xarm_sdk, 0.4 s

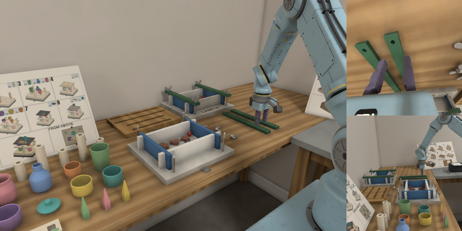R 500 -274 842, 0 0 -100, 2 100 0, 36. Camera -42 525 1251, 75 -53 -39, -58 -82 -1
arm.set_servo_cartesian([500.2, -273.9, 842.4, -179.8, -0.2, 178.9])
arm.set_gripper_position(422)

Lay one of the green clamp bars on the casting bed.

arm.set_servo_cartesian([499.1, -274.6, 817.4, -180.2, 0.1, 178.9])
